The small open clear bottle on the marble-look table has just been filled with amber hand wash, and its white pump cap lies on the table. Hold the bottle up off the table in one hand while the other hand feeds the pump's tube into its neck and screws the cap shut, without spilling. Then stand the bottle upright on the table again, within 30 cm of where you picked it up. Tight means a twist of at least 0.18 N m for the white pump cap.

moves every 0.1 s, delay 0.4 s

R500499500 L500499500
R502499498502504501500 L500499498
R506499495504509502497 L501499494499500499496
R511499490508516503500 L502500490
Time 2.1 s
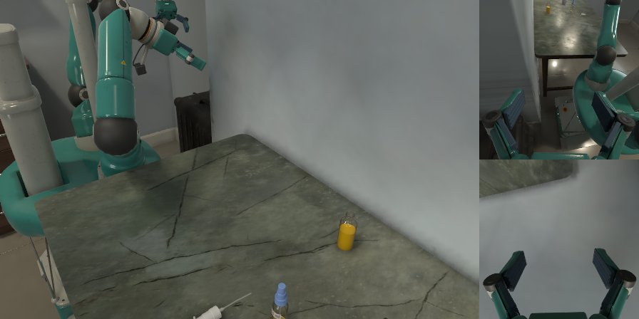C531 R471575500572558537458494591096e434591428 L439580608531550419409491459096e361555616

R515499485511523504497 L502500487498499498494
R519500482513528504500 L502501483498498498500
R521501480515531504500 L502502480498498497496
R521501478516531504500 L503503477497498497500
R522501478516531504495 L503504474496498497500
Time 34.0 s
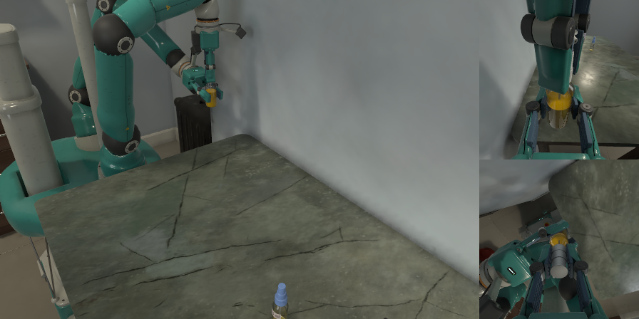C531 R478593522500600500497500400021e427552474 L480607519555520419417500444031e392555590

R500499500500559500500
R500499500500558499500
R500499500500558499500
R500499500500558500500
R500500500500554500500
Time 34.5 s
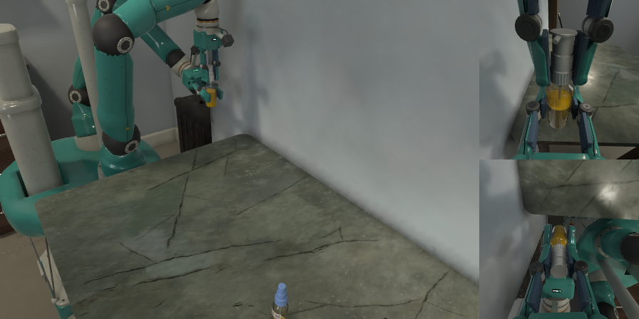C531 R478593522499600500411499455021e427552474 L479607519555521419417499444031e392555590

R500499500500534499500
R500499500500513499516
hold
hold
hold
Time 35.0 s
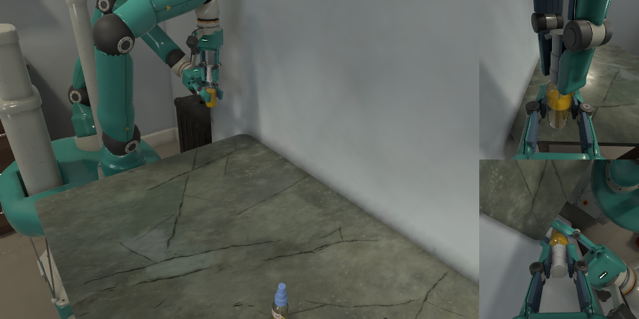C531 R478593522499600500414500551021e427552474 L479607519555521419417500444031e392555590

hold
hold
hold
hold
R499499499500477500500
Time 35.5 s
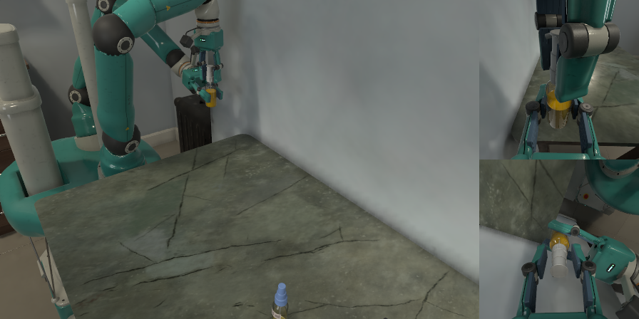C531 R478593522500600500416500555038e427552474 L479607519555521419417500444031e392555590

R499499499500453500500
R500498500500443500500
R500498500500442500500
R500499500500442500500
R500499500499442500500
R500499500499442500500
R500499500500442501500
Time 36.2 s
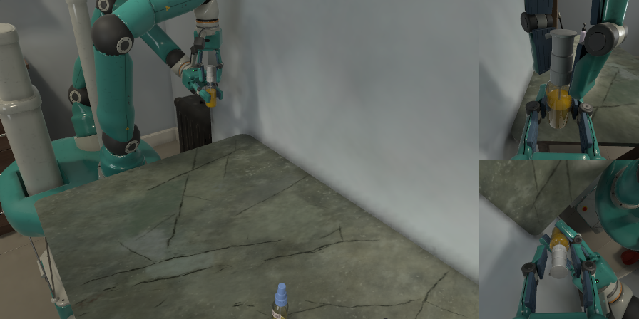C531 R478593522500600500400500493037e427552474 L479607519555521419417500444031e392555590

R499499500500443501500
R499499500500443500500
R500499500500442500500
R500499499500442500500
R500499500500442500500
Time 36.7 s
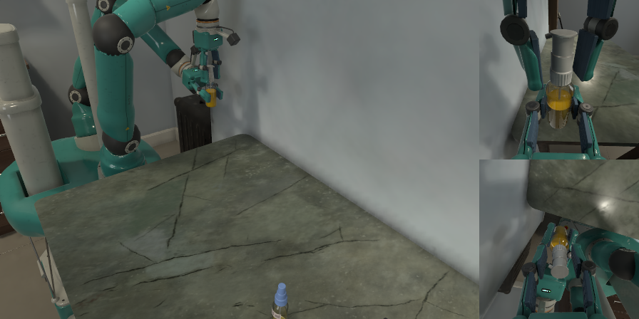C531 R478593522500600500458500409037e427552474 L479607519555521419417500444031e392555590

R499499500500442500500
R500498500500442500500
R500499500500443500500
R500499500500443500500
R499499500500442500500
